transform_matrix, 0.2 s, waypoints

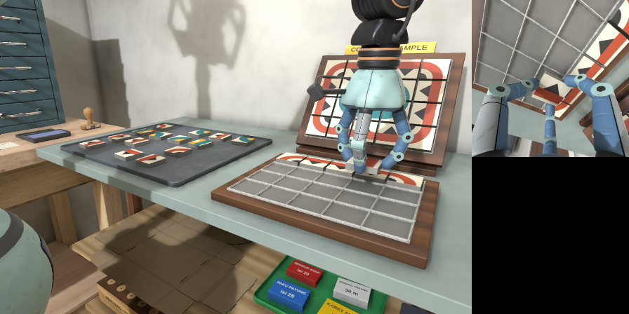R 440 -394 65, 1 0 -100, 100 -4 1, 48, tips 0 -28 145, 30 16 146, -30 17 146. Base. Camera -68 -480 229, 78 54 -31, 56 -83 -1
matrix: 0.036 0.999 0.006 0.440 0.999 -0.036 0.004 -0.394 0.004 0.006 -1.000 0.065; gripper: 0.048; thumb: 0.000 -0.028 0.145; index: 0.030 0.016 0.146; middle: -0.030 0.017 0.146
base: 0.000 0.000 0.000

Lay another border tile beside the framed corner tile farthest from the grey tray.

matrix: 0.037 0.999 0.007 0.432 0.999 -0.036 -0.002 -0.433 -0.002 0.007 -1.000 0.059; gripper: 0.033; thumb: 0.000 -0.012 0.139; index: -0.001 0.005 0.133; middle: 0.001 0.005 0.132
